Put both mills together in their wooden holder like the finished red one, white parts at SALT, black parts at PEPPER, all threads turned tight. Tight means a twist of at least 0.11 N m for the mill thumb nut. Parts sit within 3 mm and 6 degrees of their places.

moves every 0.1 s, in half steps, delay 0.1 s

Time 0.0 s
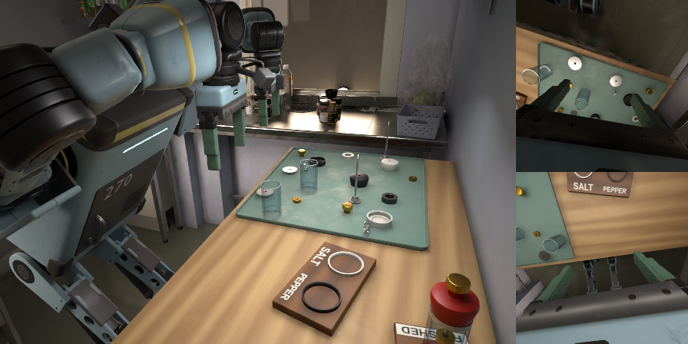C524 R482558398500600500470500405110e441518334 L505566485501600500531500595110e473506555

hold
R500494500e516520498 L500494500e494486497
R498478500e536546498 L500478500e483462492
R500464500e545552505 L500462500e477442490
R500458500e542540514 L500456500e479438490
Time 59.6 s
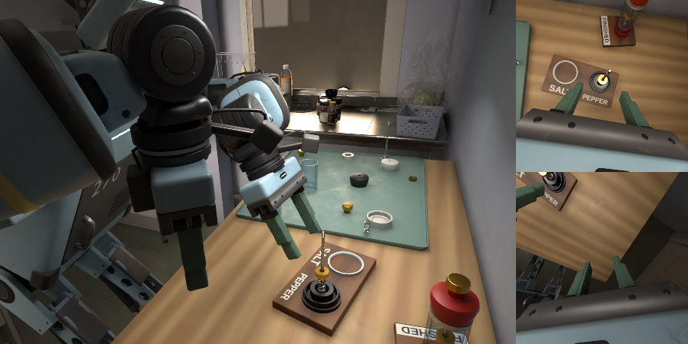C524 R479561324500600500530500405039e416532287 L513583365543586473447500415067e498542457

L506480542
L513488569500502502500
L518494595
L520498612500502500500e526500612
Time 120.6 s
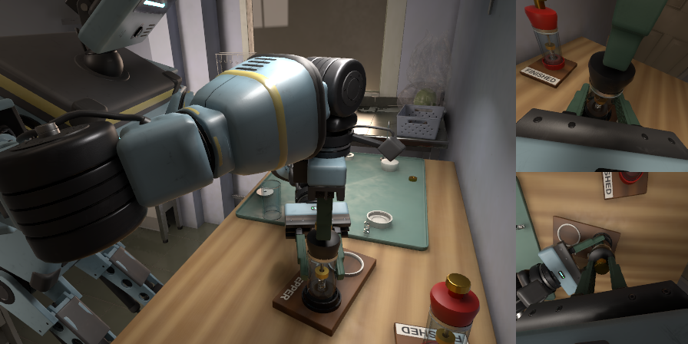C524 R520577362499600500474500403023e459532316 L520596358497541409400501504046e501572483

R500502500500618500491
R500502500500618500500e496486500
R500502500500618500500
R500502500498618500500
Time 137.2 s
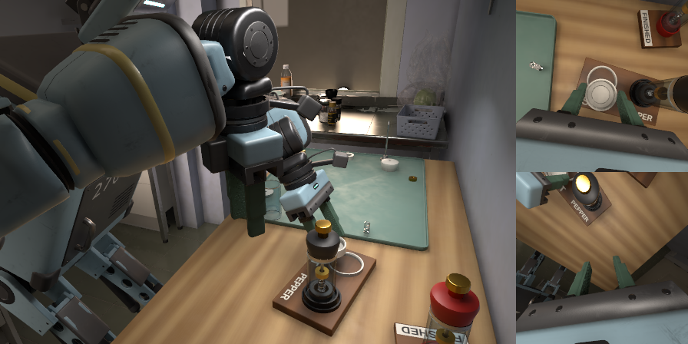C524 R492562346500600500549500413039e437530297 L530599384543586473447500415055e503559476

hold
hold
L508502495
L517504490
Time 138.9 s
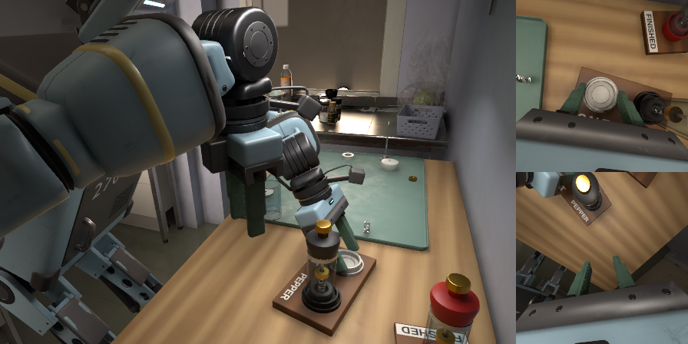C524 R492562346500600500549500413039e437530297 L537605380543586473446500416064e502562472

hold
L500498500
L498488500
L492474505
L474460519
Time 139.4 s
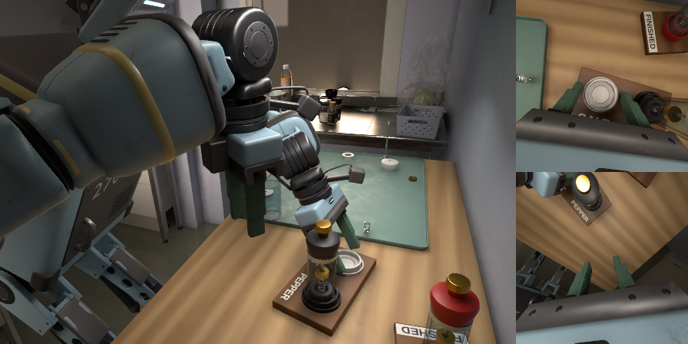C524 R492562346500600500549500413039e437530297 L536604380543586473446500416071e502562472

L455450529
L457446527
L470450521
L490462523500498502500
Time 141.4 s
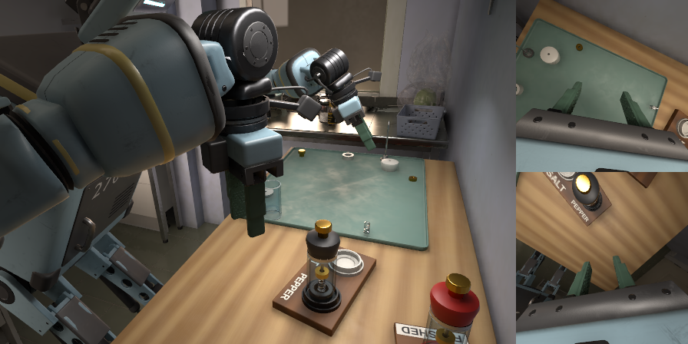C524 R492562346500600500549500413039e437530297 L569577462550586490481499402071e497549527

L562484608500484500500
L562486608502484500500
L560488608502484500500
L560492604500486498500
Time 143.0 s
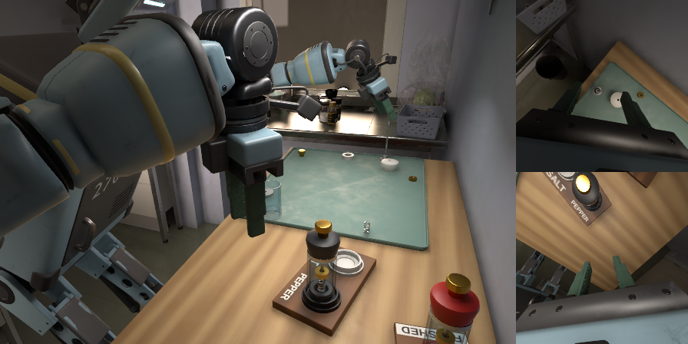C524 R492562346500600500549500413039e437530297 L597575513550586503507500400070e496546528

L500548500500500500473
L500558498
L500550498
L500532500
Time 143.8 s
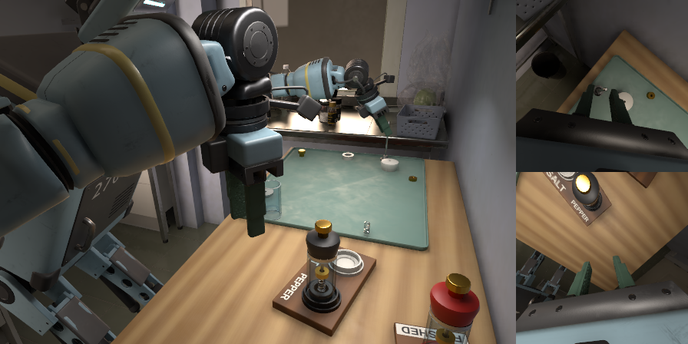C524 R492562346500600500549500413039e437530297 L597589513550586503507500400029e495552530

L500500500500500500471
hold
hold
hold
hold
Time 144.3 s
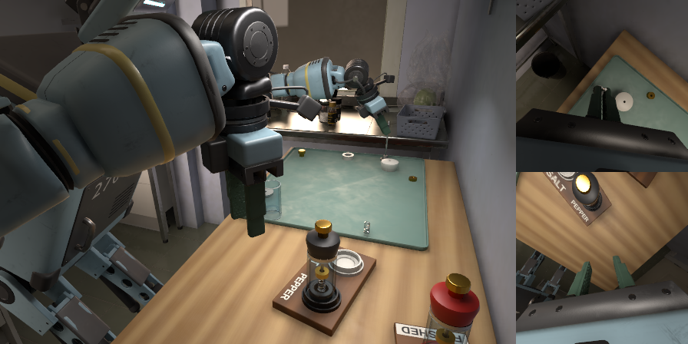C524 R492562346500600500549500413039e437530297 L597589513550586503507500400004e495552530

hold
L500494500
L500480500
L500464498
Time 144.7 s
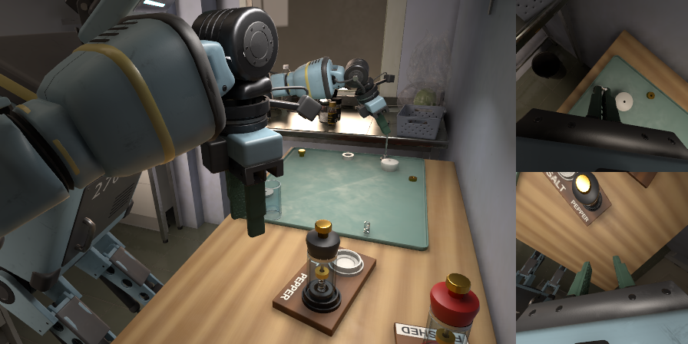C524 R492562346500600500549500413039e437530297 L597588513550586503507500400004e495552530

L500450498
L497448492e502470498
L488458479500502500500
L475470454500506500500
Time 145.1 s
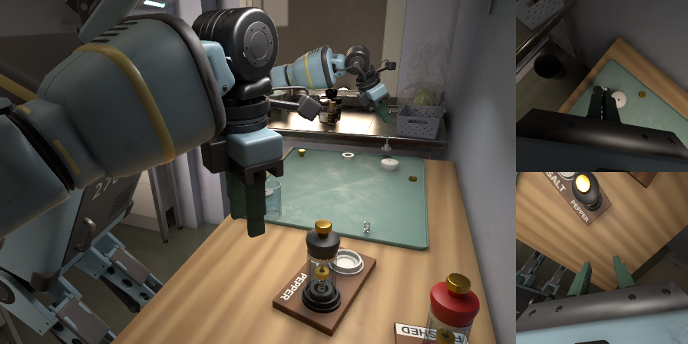C524 R492562346500600500549500413039e437530297 L597578512550586503507500400004e496548529

L460478426500508500500
L450486405500510500500
L444492395500510500500
L442496390500510502500
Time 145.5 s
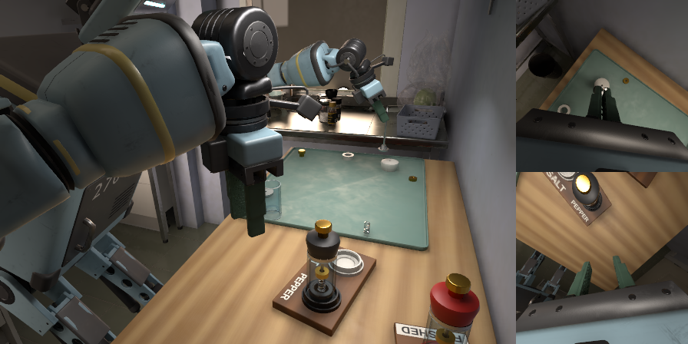C524 R492562346500600500549500413039e437530297 L588573495551586500500500400004e495546531

L442498390500512502500
L442498390500512500500
L442498390500512500500
L442500390500512500500
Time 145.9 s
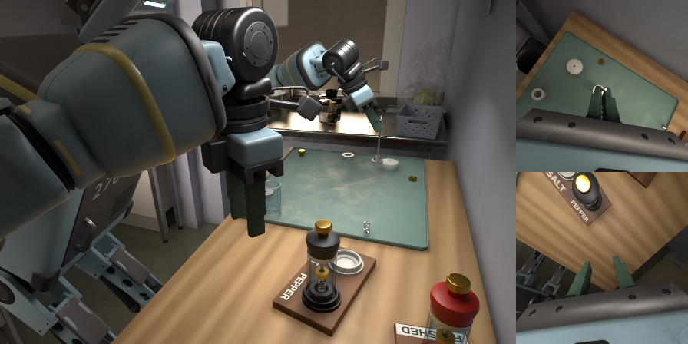C524 R492562346500600500549500413039e437530297 L576573471551586496492500400004e496547528

L442500390498512500500e519494456
L442498390498510502500e519494450
L442496390500510500500e520492442
L442500390500512500500
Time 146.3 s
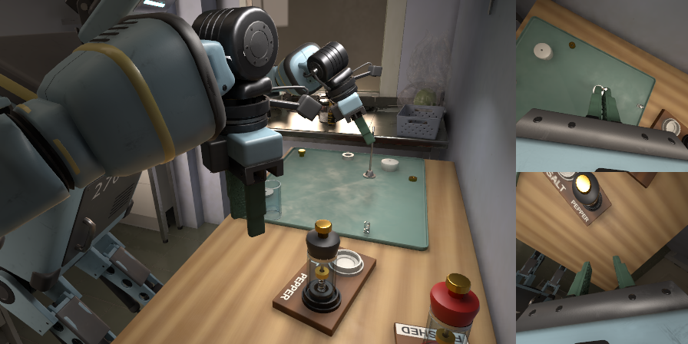C524 R492562346500600500549500413039e437530297 L563572447550586492484500401004e500547519

L442500392500512500500
L442498392500512500500
L440498390500512500500
L440498390500512500500
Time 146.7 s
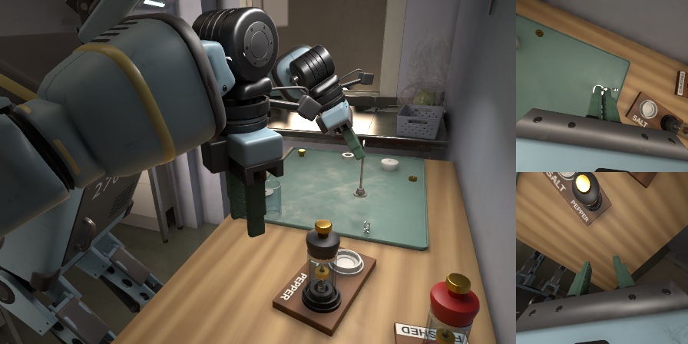C524 R492562346500600500549500413039e437530297 L551572423549586487475500403004e504546504

L442498390500510500500
L442500392498510500500
L442504394498512500500
L450508405500510500500
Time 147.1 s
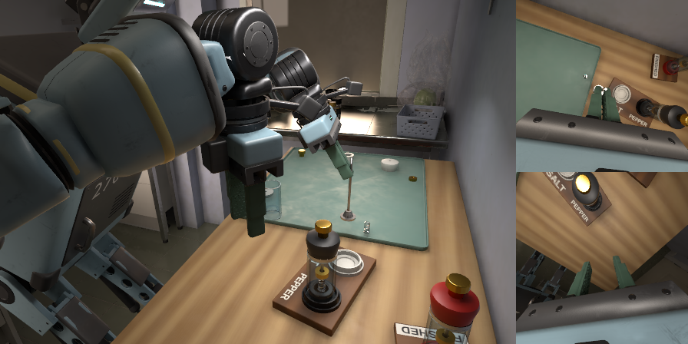C524 R492562346500600500549500413039e437530297 L538573399548586483468500405004e505545485

L457512420500508500500
L470516445500506500500
L483518470
L495514488
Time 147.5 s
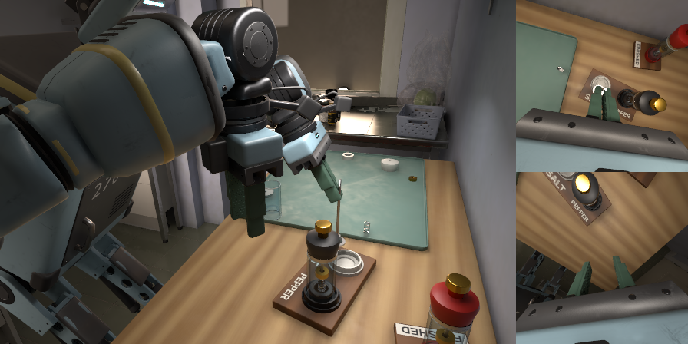C524 R492562346500600500549500413039e437530297 L530575384547586481463500407004e503545471

hold
L500502500
hold
hold
L510506497
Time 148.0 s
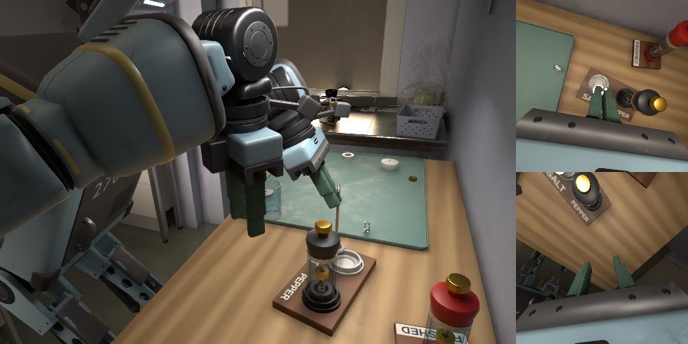C524 R492562346500600500549500413039e437530297 L530577383547586481463500407004e503546469

L521514492
L523524491
L517530492
L510528495
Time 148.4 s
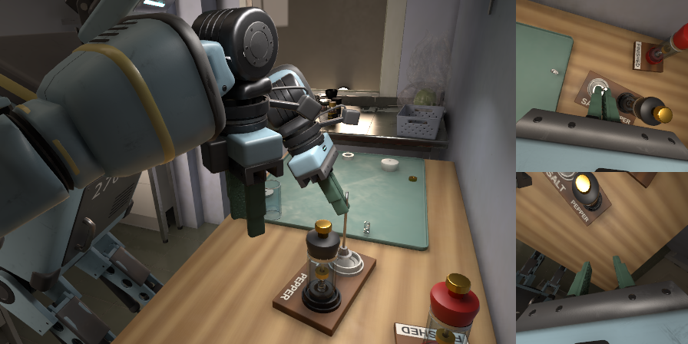C524 R492562346500600500549500413039e437530297 L534581382547586481463500407004e502548468

L502520498
L500510500
hold
hold
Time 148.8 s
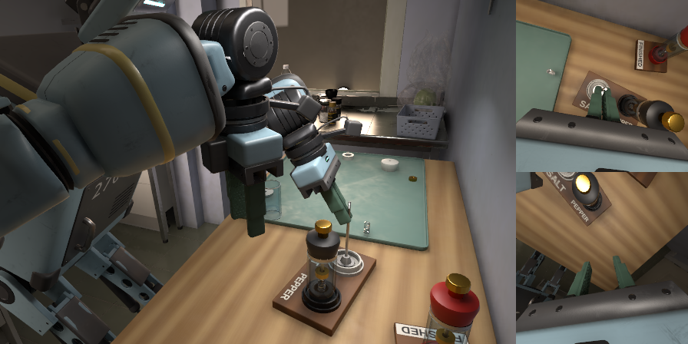C524 R492562346500600500549500413039e437530297 L535584381547586481462500407004e502550468

hold
L500500500500500500540
L500500500500500500540
L500500500500500500540
L498500500500500500533
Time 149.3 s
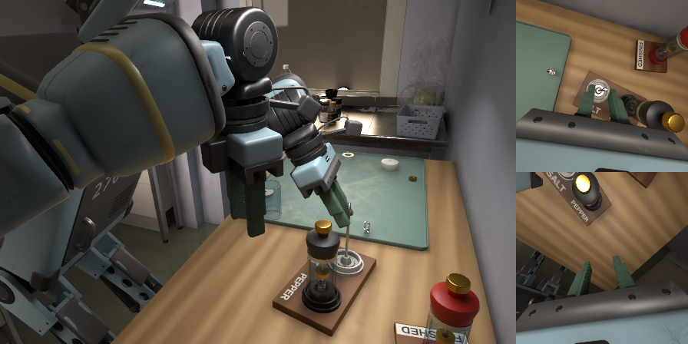C524 R492562346500600500549500413039e437530297 L535584381547586481463500407032e502550468

hold
hold
L500494502
L496482502
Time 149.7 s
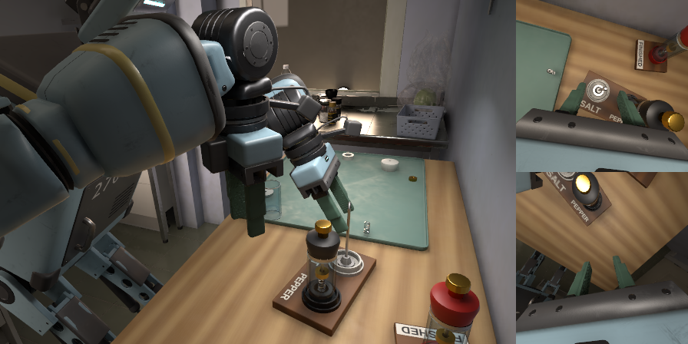C524 R492562346500600500549500413039e437530297 L534584381547586481463500407058e502550468

L483466508
L460452516e504470518
L450446521
L460448518
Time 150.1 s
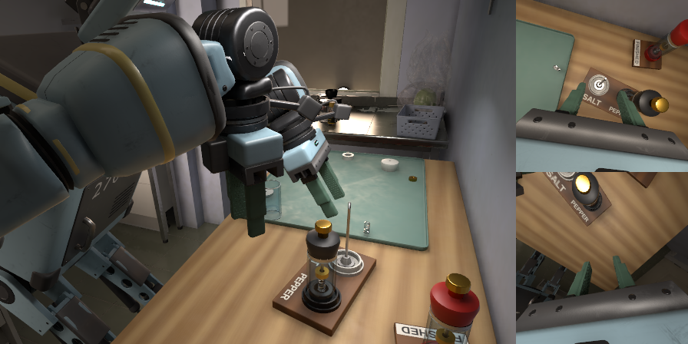C524 R493562346500600500549500413039e437530297 L529576384547586481462500407058e503546470

L478460516
L496472523500496500500
L515488543500492500500
L528500571500486502500
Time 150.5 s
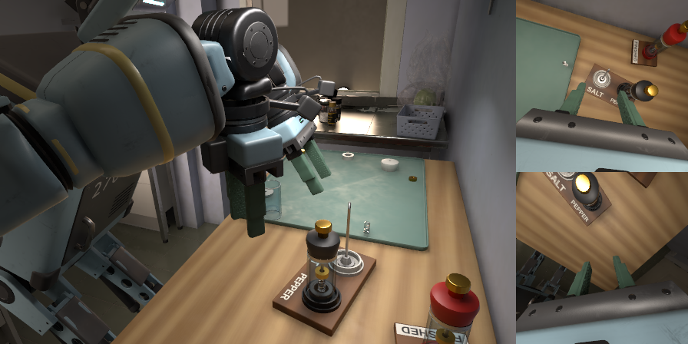C524 R492562346500600500549500413039e437530297 L525568389548586482464500407058e503542473

L534512595500482502500
L540518610500478500500
L543522616500478500500
L543524618500478500500
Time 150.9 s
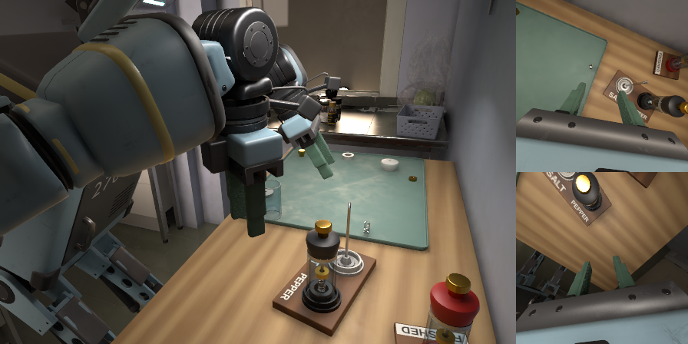C524 R492562346500600500549500413039e437530297 L533571410549586488478499403058e505544488

L543524616502478500500
L543526616502476500500
L541526616500476500500
L541526616500478500500e475510587
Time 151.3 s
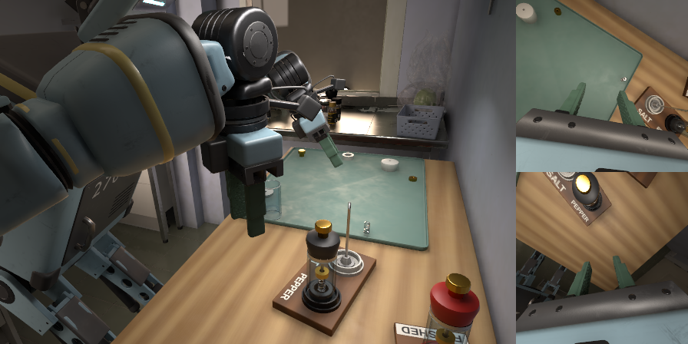C524 R492562346500600500549500413039e437530297 L542576435551586497494500400058e503548509

L543524618500478500500
L543524616500478500500
L541524616502476500500
L541526616502476502500
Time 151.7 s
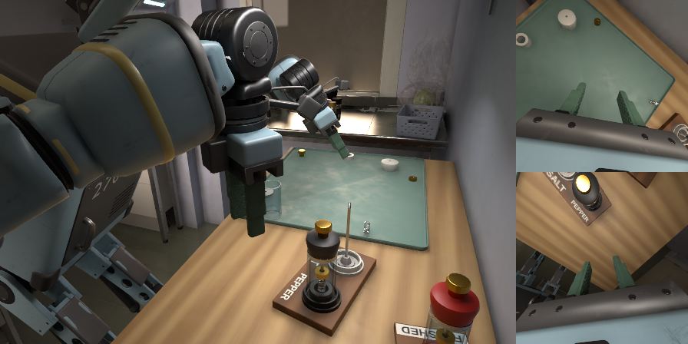C524 R492562346500600500549500413039e437530297 L550582460551586505511499401058e497551527

L541526616500478500500
L541526616500478500500e462502558
L541524616500478500500
L541526616500478500500
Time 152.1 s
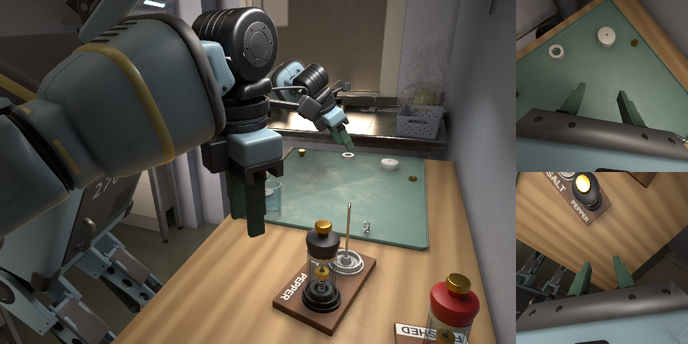C524 R492562346500600500549500413039e437530297 L559588486548586513528499404058e489553540

L540528614500478500500
L540530612500478500500
L535530601500480500500
L527532582502484500500
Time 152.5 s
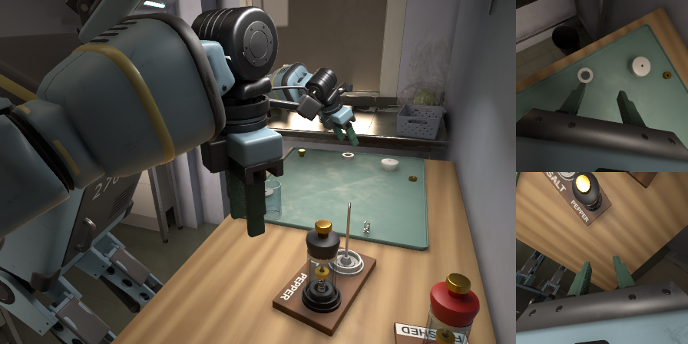C524 R492562346500600500549500413039e437530297 L567594511545587521543499410058e483554547

L520528556502488498500
L511526531
L503518512500498500500
hold
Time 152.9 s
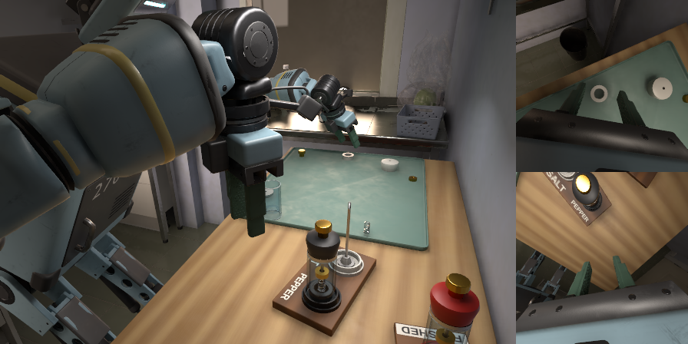C524 R492562346500600500549500413039e437530297 L571600521544586524549500413058e481556549

hold
L500500500
hold
L500504500
L500514498e500496500
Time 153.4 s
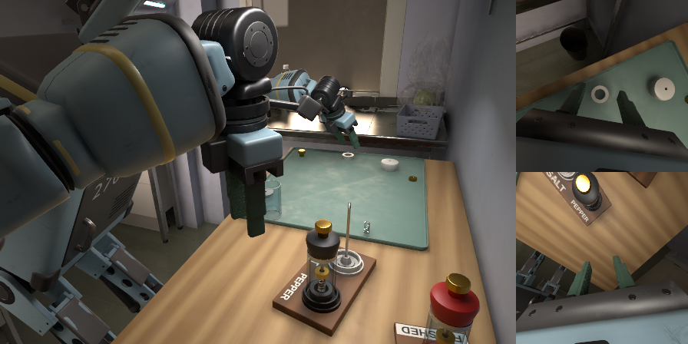C524 R492562346500600500549500413039e437530297 L571600521544586525549500413058e481556549

L502526498
L502534500
L500536500
L500528500
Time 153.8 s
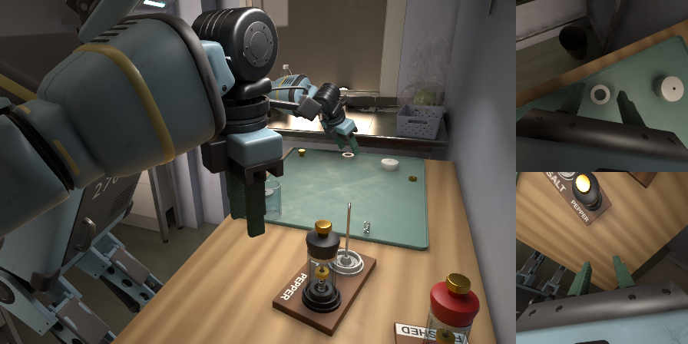C524 R492562346500600500549500413039e437530297 L571606521544587525549500413058e481557548

L500516500
hold
hold
hold
L500500500500500500475
